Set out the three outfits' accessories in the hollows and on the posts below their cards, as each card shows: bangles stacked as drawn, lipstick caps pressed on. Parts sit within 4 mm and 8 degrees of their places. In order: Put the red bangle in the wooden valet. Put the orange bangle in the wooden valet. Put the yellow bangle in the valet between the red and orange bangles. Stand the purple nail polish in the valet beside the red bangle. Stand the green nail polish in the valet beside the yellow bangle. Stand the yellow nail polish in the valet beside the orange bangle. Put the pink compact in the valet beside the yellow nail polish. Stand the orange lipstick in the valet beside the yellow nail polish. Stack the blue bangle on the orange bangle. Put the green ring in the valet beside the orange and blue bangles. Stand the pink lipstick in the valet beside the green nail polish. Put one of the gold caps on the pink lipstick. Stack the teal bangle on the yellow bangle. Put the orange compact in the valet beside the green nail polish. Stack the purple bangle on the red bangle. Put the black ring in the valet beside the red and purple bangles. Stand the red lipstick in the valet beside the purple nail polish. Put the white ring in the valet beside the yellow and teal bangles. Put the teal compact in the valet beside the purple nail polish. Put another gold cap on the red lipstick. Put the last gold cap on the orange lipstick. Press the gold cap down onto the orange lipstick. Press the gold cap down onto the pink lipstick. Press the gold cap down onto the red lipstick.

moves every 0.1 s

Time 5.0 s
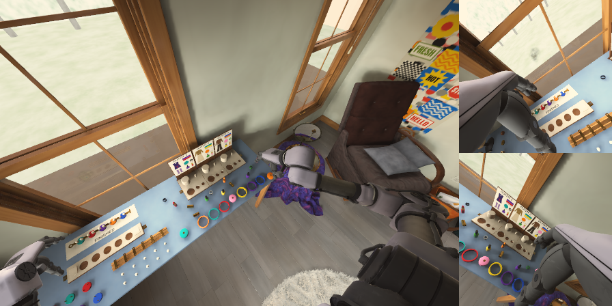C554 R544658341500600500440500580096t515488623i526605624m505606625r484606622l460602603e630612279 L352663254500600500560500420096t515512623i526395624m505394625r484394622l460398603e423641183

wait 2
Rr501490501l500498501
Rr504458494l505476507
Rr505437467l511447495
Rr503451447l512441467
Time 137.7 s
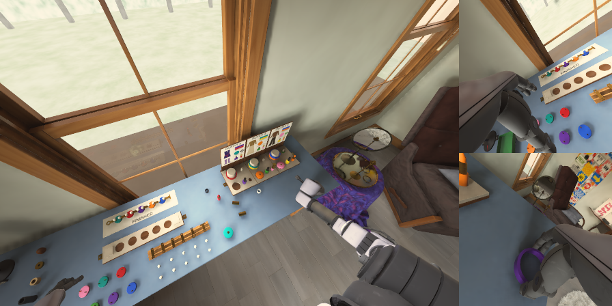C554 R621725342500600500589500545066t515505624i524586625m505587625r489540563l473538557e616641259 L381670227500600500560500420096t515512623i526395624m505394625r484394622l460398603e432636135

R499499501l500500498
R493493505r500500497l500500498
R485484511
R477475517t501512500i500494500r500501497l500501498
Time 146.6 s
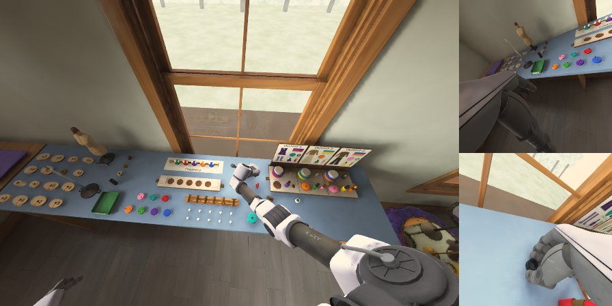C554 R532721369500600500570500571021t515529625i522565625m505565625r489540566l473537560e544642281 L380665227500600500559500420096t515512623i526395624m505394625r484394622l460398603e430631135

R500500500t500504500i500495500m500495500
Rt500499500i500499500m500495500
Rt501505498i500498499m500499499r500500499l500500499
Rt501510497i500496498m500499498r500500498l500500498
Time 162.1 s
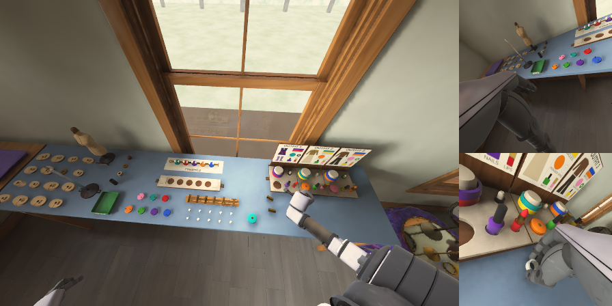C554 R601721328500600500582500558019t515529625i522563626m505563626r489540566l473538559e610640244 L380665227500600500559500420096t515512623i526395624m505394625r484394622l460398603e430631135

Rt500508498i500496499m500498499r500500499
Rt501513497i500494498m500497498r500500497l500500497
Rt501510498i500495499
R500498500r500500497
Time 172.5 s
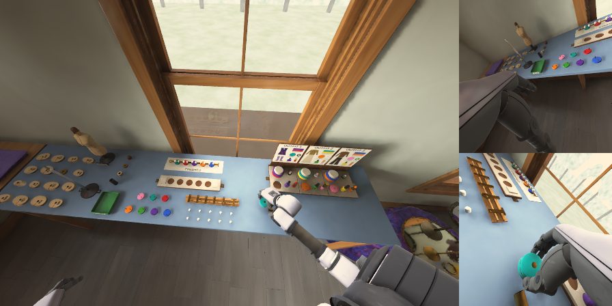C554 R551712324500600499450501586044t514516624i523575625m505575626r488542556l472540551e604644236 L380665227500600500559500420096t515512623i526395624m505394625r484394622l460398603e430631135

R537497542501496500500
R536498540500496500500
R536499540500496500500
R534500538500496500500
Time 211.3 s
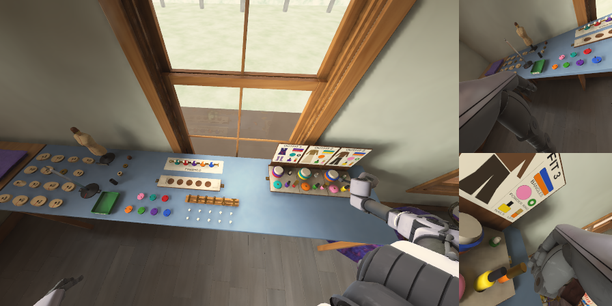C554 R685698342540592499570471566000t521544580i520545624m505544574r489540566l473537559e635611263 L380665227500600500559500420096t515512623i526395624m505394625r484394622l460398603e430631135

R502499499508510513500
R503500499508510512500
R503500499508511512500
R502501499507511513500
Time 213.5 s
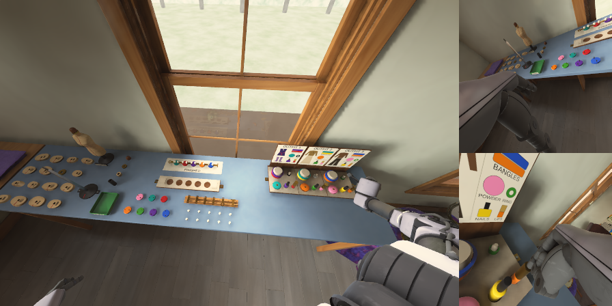C553 R685702342514598510589483543000t521544580i520543623m505544574r489540566l473537559e635610263 L380666227500600500559500420096t515512623i526395624m505394625r484394622l460398603e430632135

Ri500506502
R492518491i500505502
R494515493i500506502
R495511494
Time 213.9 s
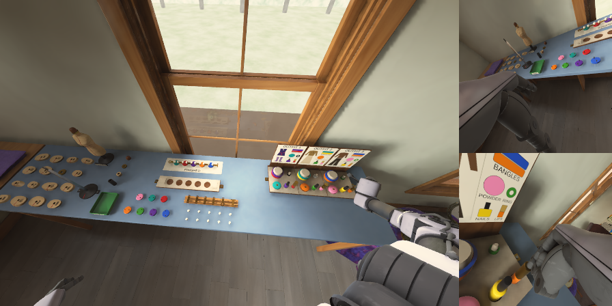C553 R685702342514598510589483543000t521543581i520544623m505544574r489540566l473537559e635610263 L380666227500600500559500420096t515512623i526395624m505394625r484394622l460398603e430632135

R496507496i501506502
R498503498i501507503
R500498500i501507503
R500494500i501508502
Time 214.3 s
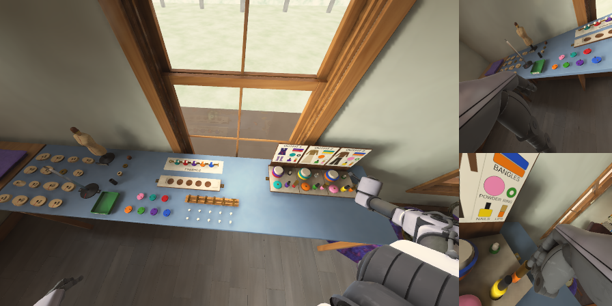C554 R685701342513599510589484543000t521544580i521549625m505544574r489540566l473537559e636608264 L380665227500600500559500420096t515512623i526395624m505394625r484394622l460398603e430631135

R501495500
Ri500499500
Ri500498499
R499500500
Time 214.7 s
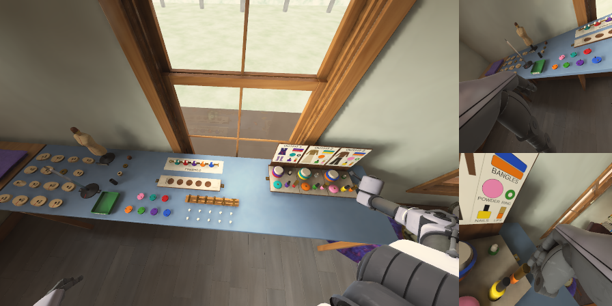C554 R685700342513599509589485543000t521544580i520548625m505544574r489540566l473537559e637606265 L380665227500600500559500420096t515512623i526395624m505394625r484394622l460398603e430631135

hold
Ri500498500
Ri500497499
Ri500499500
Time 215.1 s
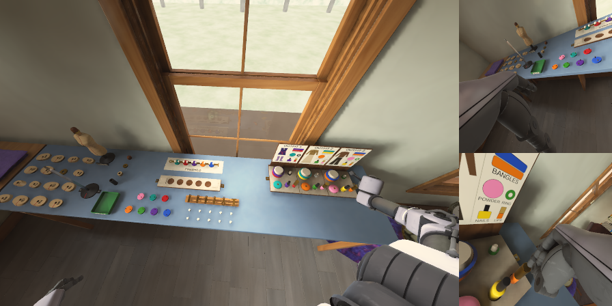C554 R685700342513599509589485543000t521544580i520546624m505544574r489540566l473537559e637606265 L380665227500600500559500420096t515512623i526395624m505394625r484394622l460398603e430631135

Ri500501501
hold
hold
R490495501500501500500
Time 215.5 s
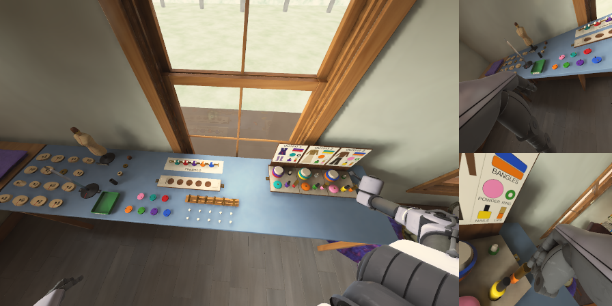C554 R685700342513599509589485543000t521544580i520546624m505544574r489540566l473537559e637606265 L380665227500600500559500420096t515512623i526395624m505394625r484394622l460398603e430631135

R478491502500503500500
R463491504500504500500
R453494504500506500500
R446497504499507500500
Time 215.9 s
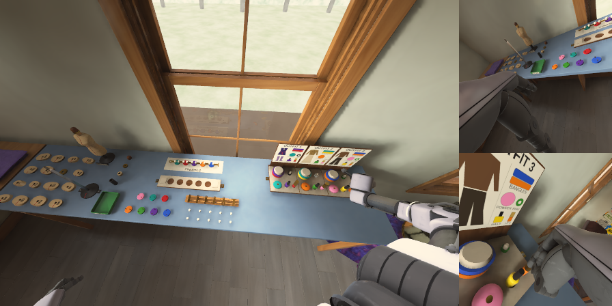C554 R672697343514599509591484537000t521544580i520546624m505544574r489540566l473537559e639598268 L380665227500600500559500420096t515512623i526395624m505394625r484394622l460398603e430632135

R445498504499507500500
R445500504500506501500
R450502504500506501500
R461506503500505500500
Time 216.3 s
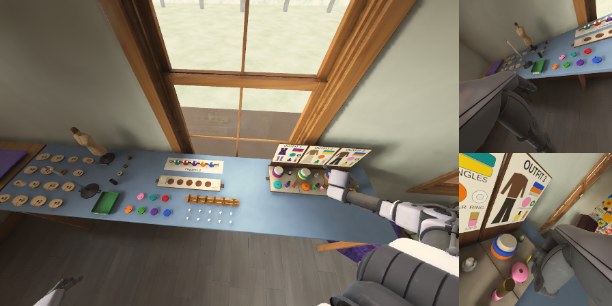C554 R650697344514599507594484529000t521544580i520546624m505544574r489540566l473537559e636606267 L380665227500600500559500420096t515512623i526395624m505394625r484394622l460398603e430632135

R472508502
R486506501499501500500
hold
hold
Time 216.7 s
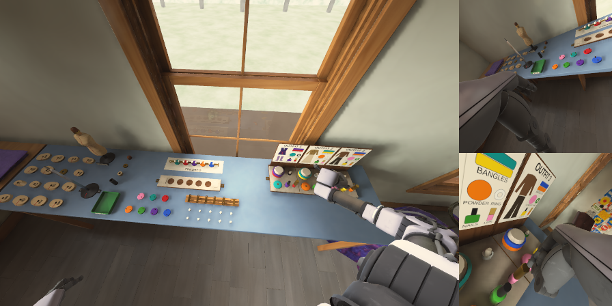C554 R643699345514599506595484526000t521544580i520546624m505544574r489540566l473537559e631615266 L380665227500600500559500420096t515512623i526395624m505394625r484394622l460398603e430631135

hold
hold
hold
R500505500501500500500
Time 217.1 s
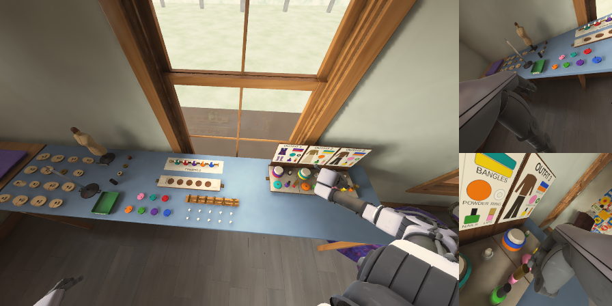C554 R643699345514599506595485526000t521544580i520546624m505544574r489540566l473537559e631615265 L380665227500600500559500420096t515512623i526395624m505394625r484394622l460398603e430631135

R500510500
R499511498
R499509497
R500508496
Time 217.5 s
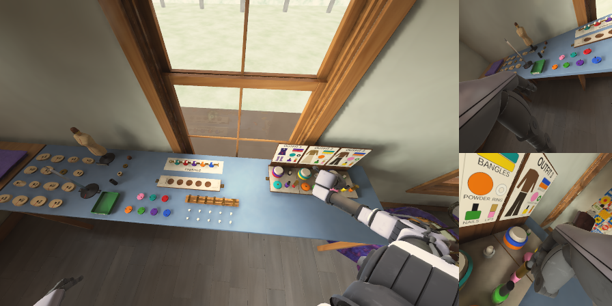C553 R643702345515599507595484526000t521544580i520545624m505544574r489540566l473537559e629619264 L380665227500600500559500420096t515512623i526395624m505394625r484394622l460398603e430631135

R499512494i500502501
R497514492
R497516491
R497518491i500504502
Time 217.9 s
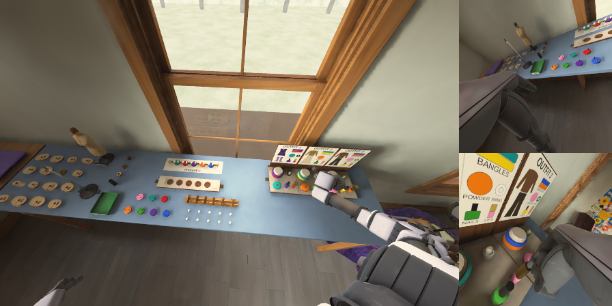C553 R643702345516598509595482526000t521544580i520544623m505544574r489540566l473537559e628620262 L380666227500600500559500420096t515512623i526395624m505394625r484394622l460398603e430632135

R496518490
R496518490
Ri500505502
R498514493
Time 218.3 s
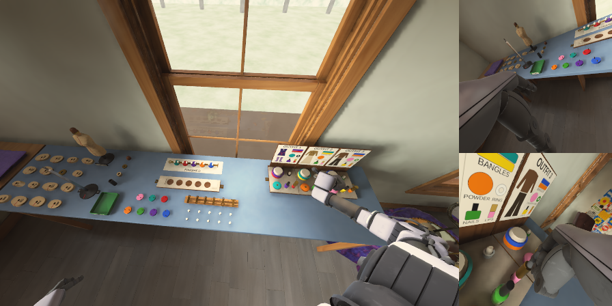C553 R642702344516598509595482526000t521544580i520545624m505544574r489540566l473537559e628620262 L380666227500600500559500420096t515512623i526395624m505394625r484394622l460398603e430632135

R498511495i500505502
R499507497i500506502
R500503498
R501498500
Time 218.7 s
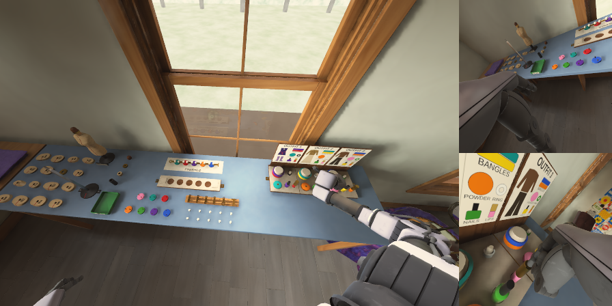C553 R642702345515599508595484526000t521544580i520548625m505544574r489540566l473537559e629619264 L380665227500600500559500420096t515512623i526395624m505394625r484394622l460398603e430631135

R501494501
R501494501
Ri500498499
Ri500497499
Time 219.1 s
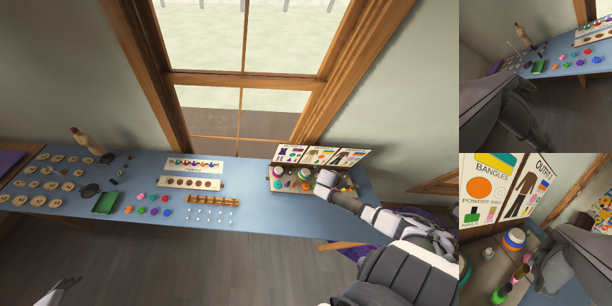C554 R643700345514599507595484526000t521544580i520547625m505544574r489540566l473537559e630617265 L380665227500600500559500420096t515512623i526395624m505394625r484394622l460398603e430631135

hold
hold
hold
hold
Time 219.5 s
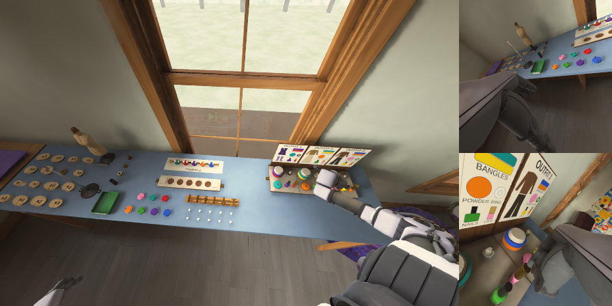C554 R643700345514599507595484526000t521544580i520546624m505544574r489540566l473537559e630617265 L380665227500600500559500420096t515512623i526395624m505394625r484394622l460398603e430631135

hold
hold
hold
hold
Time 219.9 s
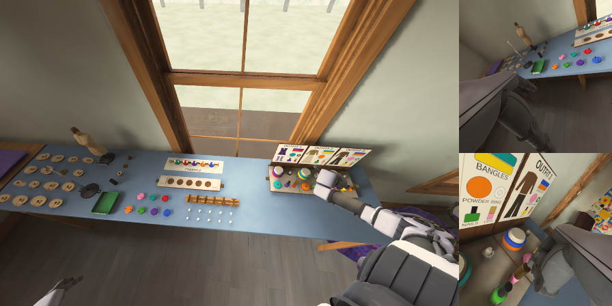C554 R643700345514599507595484526000t521544580i520546624m505544574r489540566l473537559e630617265 L380665227500600500559500420096t515512623i526395624m505394625r484394622l460398603e430631135

R490496501500498500500
R478491502500495500500
R464491504500492500500
R454494504500489500500
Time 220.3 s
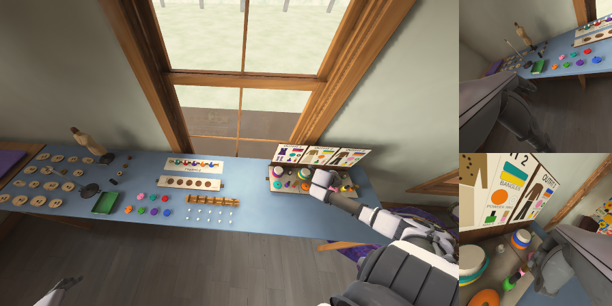C554 R632697346514599508593484534000t521544580i520546624m505544574r489540566l473537559e630617264 L380665227500600500559500420096t515512623i526395624m505394625r484394622l460398603e430631135

R446497504500487500500
R446499504500486500500
R447501505500487501500
R451503505500488501500
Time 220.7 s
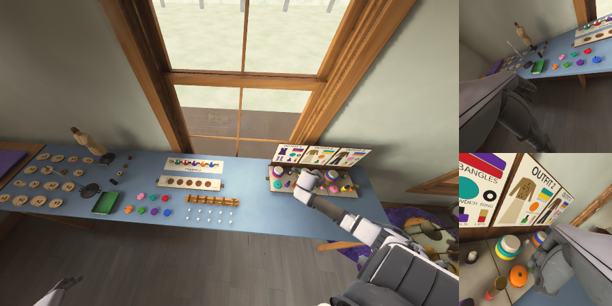C554 R610697348512599510585485551000t521544580i520546624m505544574r489540566l473537559e621629260 L380665227500600500559500420096t515512623i526395624m505394625r484394622l460398603e430632135

R461505504500491500500
R474508502500494500500
R487506501500497500500
hold
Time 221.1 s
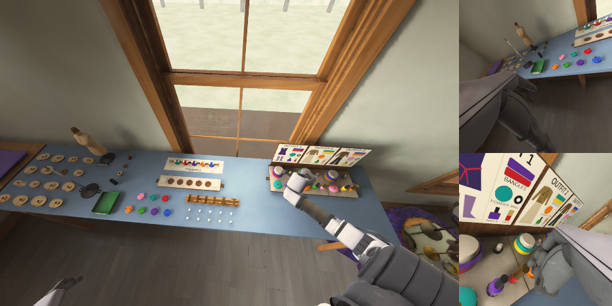C554 R600699349511599511581484557000t521544580i520546624m505544574r489540566l473537559e612638257 L380665227500600500559500420096t515512623i526395624m505394625r484394622l460398603e430632135

hold
hold
hold
hold
R500505500
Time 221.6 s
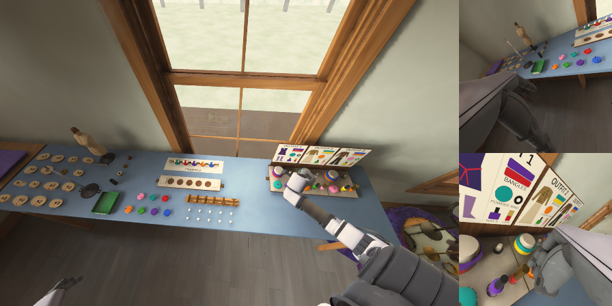C554 R601699349511599511581484557000t521544580i520546624m505544574r489540566l473537559e612638257 L380665227500600500559500420096t515512623i526395624m505394625r484394622l460398603e430631135

R500509500
R499510498
R500509498
R500509497
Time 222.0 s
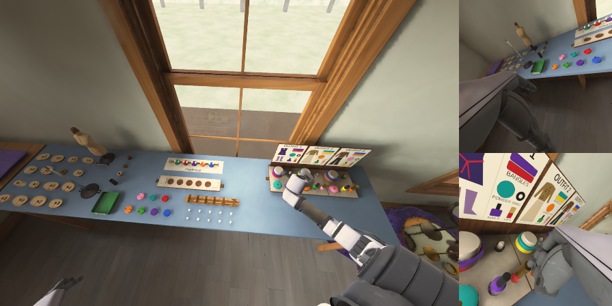C553 R601702349511599512580484557000t521544580i520546624m505544574r489540566l473537559e610639256 L380665227500600500559500420096t515512623i526395624m505394625r484394622l460398603e430631135

R500512494
R500514492
R500517492
R500518491
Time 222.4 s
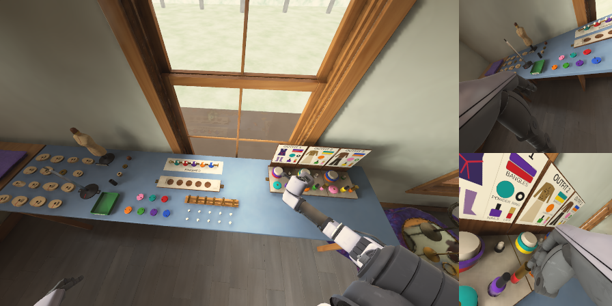C553 R601702348512598514580483557000t521544580i520544623m505544574r489540566l473537559e609640255 L380666227500600500559500420096t515512623i526395624m505394625r484394622l460398603e430632135

R499519490
hold
R500518491i500504501
R500515493
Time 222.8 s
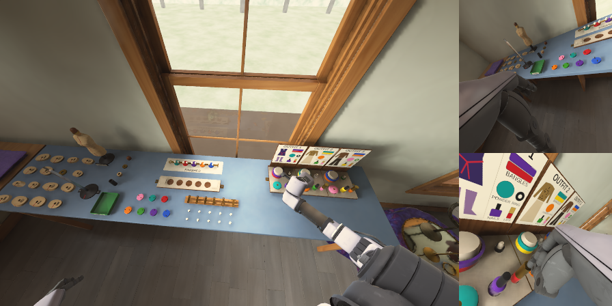C553 R600702348512598514580483557000t521544580i520545624m505544574r489540566l473537559e609640254 L380666227500600500559500420096t515512623i526395624m505394625r484394622l460398603e430632135

R500511495i500503501
R499507497
R499503499
R500498500i500503501
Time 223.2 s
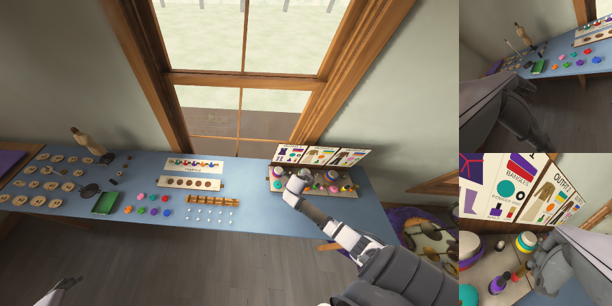C553 R600702348511599512580484557000t521544580i520546624m505544574r489540566l473537559e610639256 L380665227500600500559500420096t515512623i526395624m505394625r484394622l460398603e430631135

R500494501i500504501
R500494501
Ri500502501
hold
